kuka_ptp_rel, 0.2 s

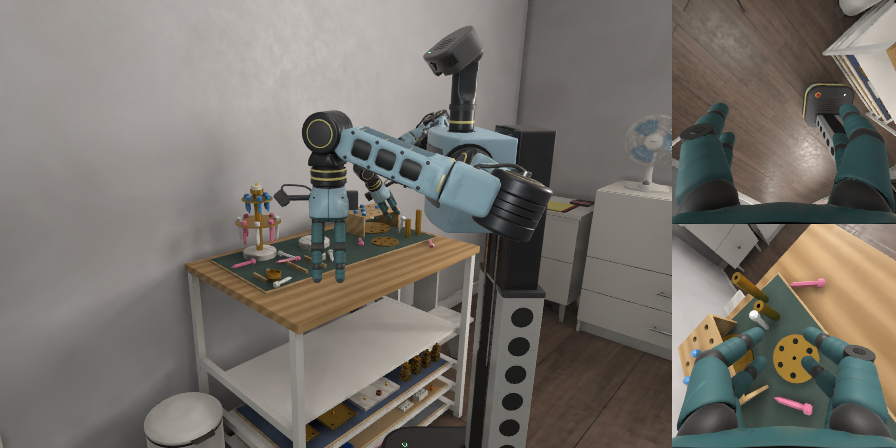R joints 57 113 -86 124 69 -98 -75, 155 -558 153, -51 -40 -76, -13 91 -40, 40, tips 19 -28 131, 19 28 131, -19 28 131, -19 -28 131. L joints 30 90 -10 111 -83 109 -68, 374 429 316, 0 0 -100, 0 -100 0, 112, tips 19 66 131, 19 -66 131, -19 -66 131, -19 66 131. Torso joints 737. Base. Camera 357 1202 606, 1 -96 -28, -100 -1 0

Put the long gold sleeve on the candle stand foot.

R: PTP_REL {A1 -4.73, A2 2.30, A3 -3.86, A4 1.61, A5 -10.87, A6 2.41, A7 -8.76}
L: PTP_REL {A1 0.30, A2 -0.79, A3 0.39, A4 -0.19, A5 -0.45, A6 0.92, A7 0.08}
SET_torso({t1 -1.6})
